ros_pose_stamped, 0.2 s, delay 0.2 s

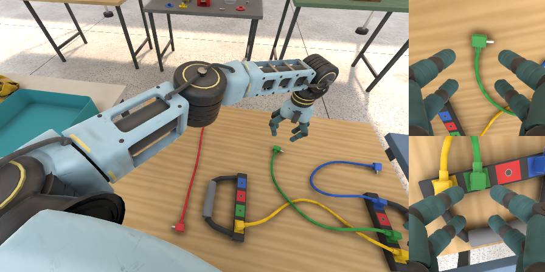R 456 -380 74, 1 25 -97, 99 16 5, 25, tips 18 -20 131, 19 21 131, -19 21 131, -19 -20 131. L 589 3 115, 0 0 -100, 12 -99 0, 42, tips 18 29 131, 19 -29 131, -19 -29 131, -19 28 131. Base. Camera 119 36 589, 53 31 -79, 51 -86 0
right_pose: {position: {x: 0.4560, y: -0.3801, z: 0.0738}, orientation: {x: -0.642, y: -0.756, z: -0.099, w: 0.075}}
right_gripper: {position: 0.0250}
right_thumb: {thumb_x: 0.0181, thumb_y: -0.0204, thumb_z: 0.1308}
right_index: {index_x: 0.0186, index_y: 0.0209, index_z: 0.1310}
right_middle: {middle_x: -0.0186, middle_y: 0.0206, middle_z: 0.1311}
right_ring: {ring_x: -0.0186, ring_y: -0.0204, ring_z: 0.1312}
left_pose: {position: {x: 0.5892, y: 0.0027, z: 0.1150}, orientation: {x: 0.998, y: 0.061, z: 0.002, w: 0.001}}
left_gripper: {position: 0.0417}
left_thumb: {thumb_x: 0.0183, thumb_y: 0.0289, thumb_z: 0.1309}
left_index: {index_x: 0.0186, index_y: -0.0290, index_z: 0.1312}
left_middle: {middle_x: -0.0186, middle_y: -0.0289, middle_z: 0.1308}
left_ring: {ring_x: -0.0186, ring_y: 0.0283, ring_z: 0.1311}
base: {forward: 0.0000, left: 0.0000, turn_left: 0.000}

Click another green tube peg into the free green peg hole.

right_pose: {position: {x: 0.4561, y: -0.3794, z: 0.0738}, orientation: {x: -0.642, y: -0.756, z: -0.099, w: 0.076}}
right_gripper: {position: 0.0249}
right_thumb: {thumb_x: 0.0182, thumb_y: -0.0210, thumb_z: 0.1309}
right_index: {index_x: 0.0186, index_y: 0.0214, index_z: 0.1308}
right_middle: {middle_x: -0.0186, middle_y: 0.0202, middle_z: 0.1306}
right_ring: {ring_x: -0.0186, ring_y: -0.0201, ring_z: 0.1314}
left_pose: {position: {x: 0.5613, y: -0.0020, z: 0.0804}, orientation: {x: 1.000, y: 0.031, z: 0.001, w: -0.001}}
left_gripper: {position: 0.0419}
left_thumb: {thumb_x: 0.0183, thumb_y: 0.0290, thumb_z: 0.1311}
left_index: {index_x: 0.0186, index_y: -0.0294, index_z: 0.1313}
left_middle: {middle_x: -0.0186, middle_y: -0.0290, middle_z: 0.1309}
left_ring: {ring_x: -0.0186, ring_y: 0.0281, ring_z: 0.1311}
